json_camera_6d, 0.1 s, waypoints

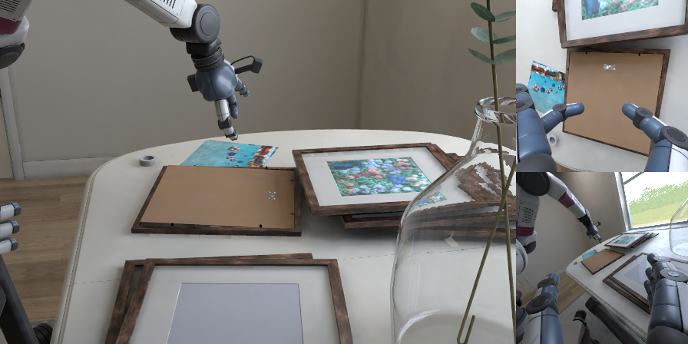R -338 32 709, 52 -26 81, 82 42 -39, 126, tips 0 -75 145, 23 74 147, 0 74 147, -23 74 147. L -48 -96 1278, 29 76 58, -2 62 -79, 52, tips 0 38 136, 23 -102 130, 0 -31 131, -23 -102 130. Camera 1333, -1 -93 -38
{"right": {"position": [-0.338, 0.032, 0.709], "rotation": [0.238, -0.872, -0.428, 0.821, 0.416, -0.390], "gripper": 0.126, "thumb": [0.000, -0.075, 0.145], "index": [0.023, 0.074, 0.147], "middle": [0.000, 0.074, 0.147], "ring": [-0.023, 0.074, 0.147]}, "left": {"position": [-0.048, -0.096, 1.278], "rotation": [0.956, -0.216, -0.197, -0.023, 0.615, -0.788], "gripper": 0.052, "thumb": [0.000, 0.038, 0.136], "index": [0.023, -0.102, 0.130], "middle": [0.000, -0.031, 0.131], "ring": [-0.023, -0.102, 0.130]}}

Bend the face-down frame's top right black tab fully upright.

{"right": {"position": [-0.338, 0.032, 0.709], "rotation": [0.238, -0.872, -0.429, 0.821, 0.416, -0.390], "gripper": 0.126, "thumb": [0.000, -0.075, 0.145], "index": [0.023, 0.074, 0.147], "middle": [0.000, 0.074, 0.147], "ring": [-0.023, 0.074, 0.147]}, "left": {"position": [-0.018, -0.072, 1.283], "rotation": [0.901, -0.386, -0.199, 0.122, 0.665, -0.737], "gripper": 0.049, "thumb": [0.000, 0.036, 0.133], "index": [0.023, -0.102, 0.129], "middle": [0.000, -0.030, 0.130], "ring": [-0.023, -0.102, 0.129]}}
